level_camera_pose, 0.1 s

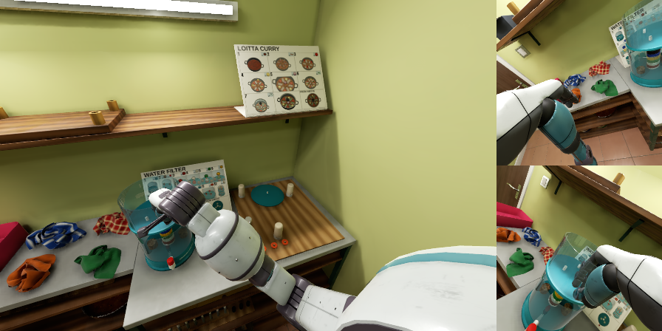R -288 484 447, -18 96 22, -63 -29 72, 0, tips 21 48 152, 33 67 153, 9 68 154. L -589 476 133, 0 100 0, 55 0 -84, 119, tips 21 13 152, 30 -130 154, 6 -130 154. Base. Head -33 31. Camera 762, 0 52 86, 100 0 0
R428621362482596522437471572000t500500500i500500500m500500500 L353619283500600500555500416119t500500500i500500500m500500500 B500500500 E500500

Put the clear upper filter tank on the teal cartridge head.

R427623362480595524440469574000t504524490i499492497m499488493
